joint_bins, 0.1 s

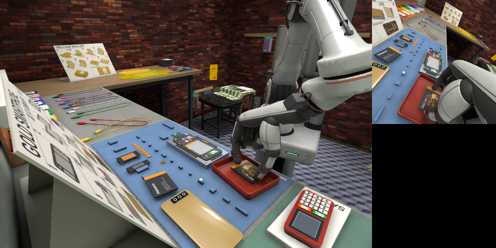R joints -20 20 95 -65 108 110, 570 38 33, 13 -7 -99, -42 -91 1, 31, tips 21 30 177, 21 102 178, 9 64 89, -14 60 80, -31 59 72. Torso joints 369. Base. Camera 1014 154 344, -75 -52 -41, -57 82 -1

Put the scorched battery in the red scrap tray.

128 128 128 128 128 129 30 128 128 128 128 128 128 128 128 128 128 128 128 128 128 128 128 128 128 128
